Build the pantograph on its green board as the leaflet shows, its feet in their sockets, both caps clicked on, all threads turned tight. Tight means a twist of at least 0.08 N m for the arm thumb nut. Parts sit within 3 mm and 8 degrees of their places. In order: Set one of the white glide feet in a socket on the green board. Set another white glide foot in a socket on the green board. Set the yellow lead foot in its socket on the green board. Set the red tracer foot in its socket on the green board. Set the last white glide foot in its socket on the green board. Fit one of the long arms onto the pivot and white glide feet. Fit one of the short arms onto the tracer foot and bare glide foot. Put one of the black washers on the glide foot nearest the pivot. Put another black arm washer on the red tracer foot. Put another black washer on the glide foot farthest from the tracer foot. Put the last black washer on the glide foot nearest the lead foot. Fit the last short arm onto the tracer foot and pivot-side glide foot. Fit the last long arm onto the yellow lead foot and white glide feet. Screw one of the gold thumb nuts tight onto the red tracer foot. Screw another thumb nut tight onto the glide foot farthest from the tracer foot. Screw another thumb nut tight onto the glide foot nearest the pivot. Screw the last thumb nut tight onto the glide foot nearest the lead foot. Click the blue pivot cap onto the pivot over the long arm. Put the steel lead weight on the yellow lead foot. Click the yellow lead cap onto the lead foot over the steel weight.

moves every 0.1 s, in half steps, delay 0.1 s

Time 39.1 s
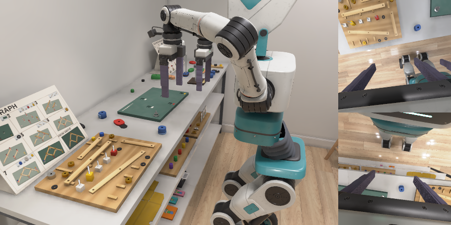C525 R537601541500600500462500407128e563546610 L501584482500600500538500592128e542526419

hold
B500500502
B500500508
B500500516
B500500523
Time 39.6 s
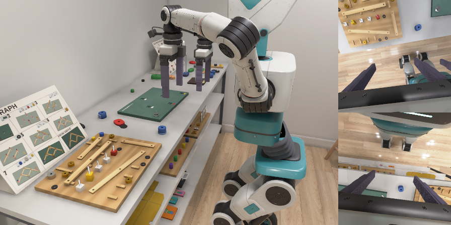C525 R537601540500600500464500407128e562546610 L502584481500600500536500593128e542526419

B500500531
B500500538
R499500498 L501500497 B500500545
B500500551
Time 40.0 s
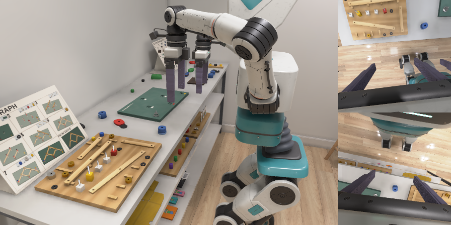C525 R534601532500600500473500404128e553546605 L505584470500600500527500596128e551526413

B500500557
B500500563
B500500568
B500500571
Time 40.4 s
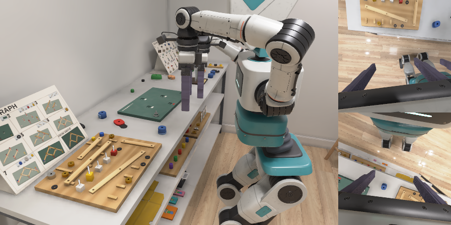C525 R531601518500600500491500400128e538546594 L515584452500600500509500600128e569526405

B500500575
B500500578
R502500499 L502500499 B500500580
B500500581
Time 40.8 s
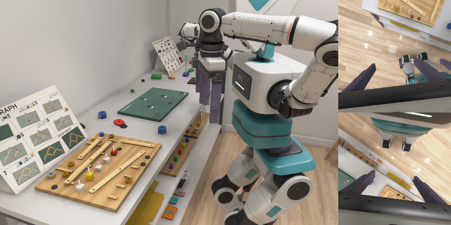C525 R532601501500600500514500401128e521546576 L531584432500600500486500599128e594526399

B500500582
B500500582
B500500582
B500500580
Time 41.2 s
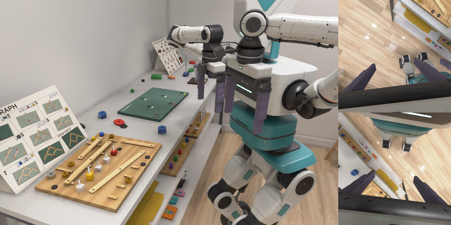C525 R537601482500600500539500408128e507546552 L553584415500600500461500592128e623527399

B500500577
B500500574
B500500571
B500500567
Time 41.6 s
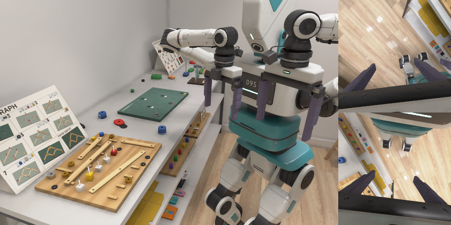C525 R546601466500600500559500419128e501546528 L577584405500600500441500581128e649527406

B500500561
B500500556
L498500501 B500500550
B500500543
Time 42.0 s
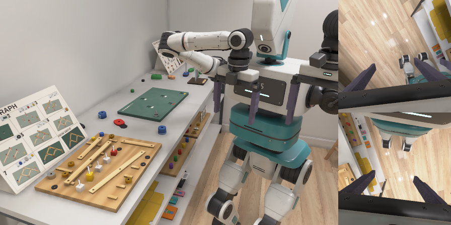C525 R555601456500600500573500432128e499546507 L597584402500600500427500568128e668527416

B500500536
R498500501 B500500529
B500500522
L497500499 B500500514
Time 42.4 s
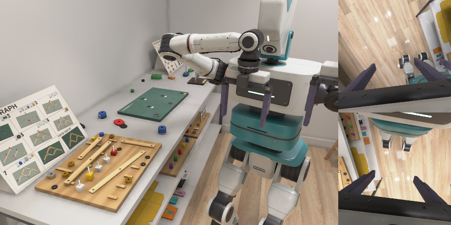C525 R561601451500600500580500440128e501546494 L608584401500600500420500560128e679526424

B500500506
hold
hold
hold
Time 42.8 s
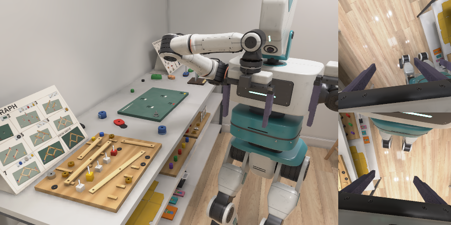C525 R562601450500600500581500441128e501546492 L610584401500600500419500559128e681526425

hold
B506500494
B518500481
L496502498 B533499466
B545498454
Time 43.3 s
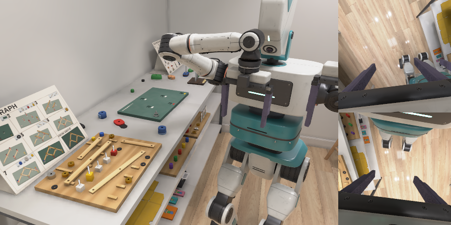C525 R559600449500600500579500439128e499546492 L606584399499600500421500561128e677526421

L495502499 B554497445
R498500501 B558497441
B558497441
R498500501 B553497446
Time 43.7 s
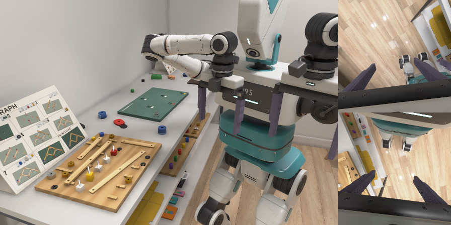C525 R535601440500600500569500427128e482546493 L573584384500600500432500573128e646526394

B544498454
B532499466
B517500481
L504498500
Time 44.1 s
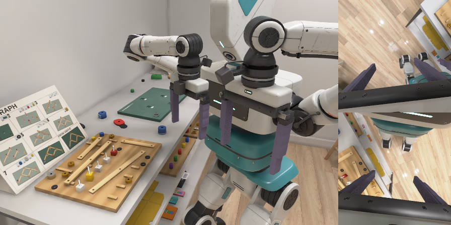C525 R512601436500600500557500418128e468546495 L541584374500600500443500582128e616526375

R505498501 L507498500
hold
hold
L497500499
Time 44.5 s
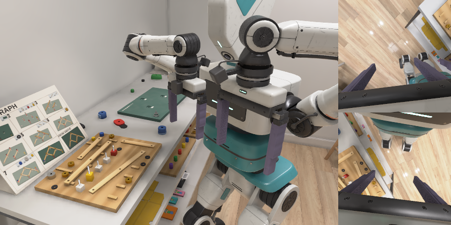C525 R511600436500600500557500418128e467546496 L541584374500600500443500582128e615526374

hold
hold
hold
R477508500500518500460
R451518498500538500460
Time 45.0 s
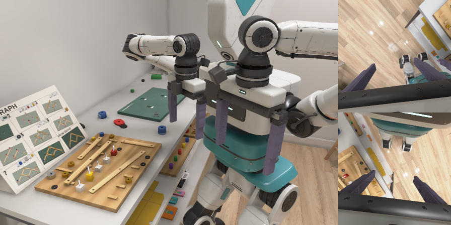C525 R511601436500600500557500418128e467546496 L540584374500600500443500582128e615526373

R426526496500558500460
R411532493500570500460
R405534495500576500460
R403534496500576500460e487510533
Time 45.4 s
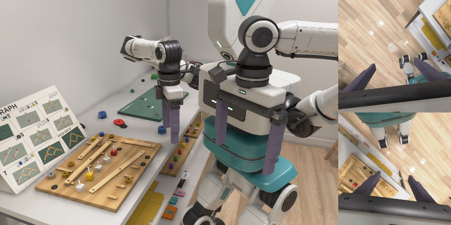C525 R496606435500600500519500402088e463549502 L540584374500600500443500582128e615526373

R402534494499576503460
R402534494499576503460
R403534496500576500476
R403534496500576500500
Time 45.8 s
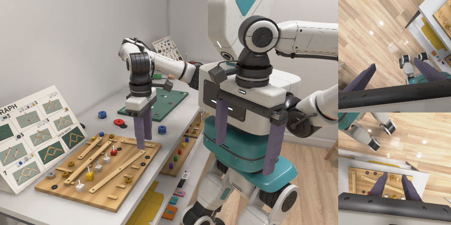C525 R475614434500600500462500408048e460552507 L540584374500600500443500582128e615526373

R405534495499576503500
R405536495499576503500
R403534496499576503500e497512490
R404534493499576503500
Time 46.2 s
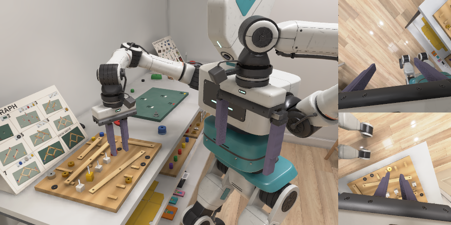C525 R454621433501600500417501445032e458557508 L540584374500600500443500582128e615526373

R404534493499576503500
R405534495500574500500
R408534493498572501500
R415532493499566503500
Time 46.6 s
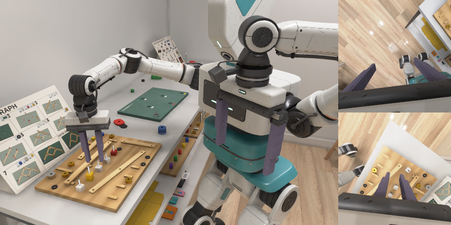C525 R432629432501600500400501500032e458561502 L540584374500600500443500582128e615526374

R437522495499550503500
R460514495499532503500
R481506495499516503500
hold
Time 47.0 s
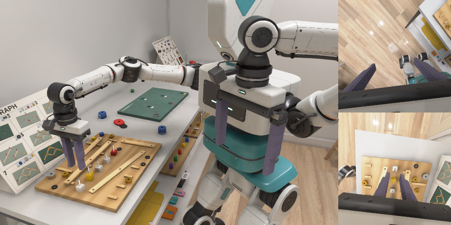C525 R418634431501600500408501538032e459567494 L540584374500600500443500582128e615526374

hold
R500500500
R500504500
R502520499
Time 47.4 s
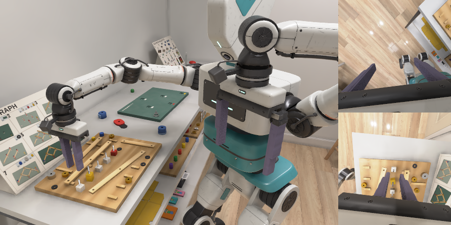C525 R417634431500600500409500540032e459567494 L540584374500600500443500582128e615526373

R502542496500498500500
R504560495
R504568495500498500500
R502566499500498500500
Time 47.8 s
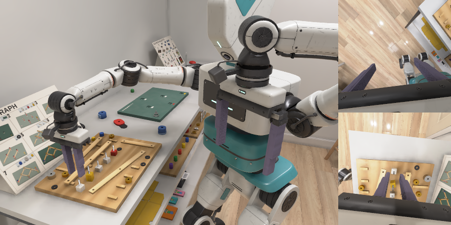C525 R418643431500600500408500539032e458571494 L540584374500600500443500582128e615526373

R500556500
R500540500
R500524500
R500512500
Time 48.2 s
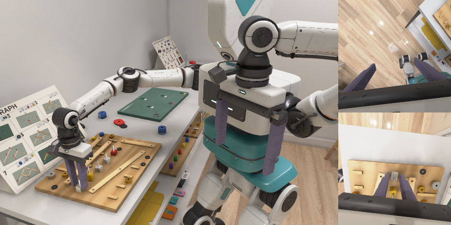C525 R418655430500600500408500539032e457577493 L540584374500600500443500582128e615526373

hold
R500500500
R500500500500500500468
hold
hold
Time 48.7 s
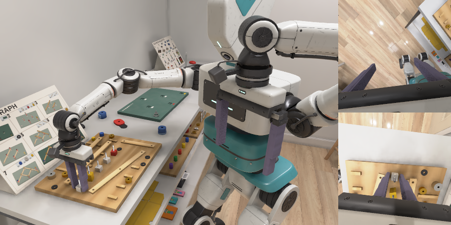C525 R418656430500600500408500539032e457578493 L540584374500600500443500582128e615526373

hold
hold
hold
R500496500
R500480500
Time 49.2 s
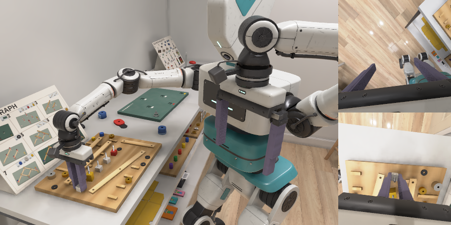C525 R418656430500600500408500539021e457578493 L540584374500600500443500582128e615526373

R500460500
R500434500
R500418500
R500428500
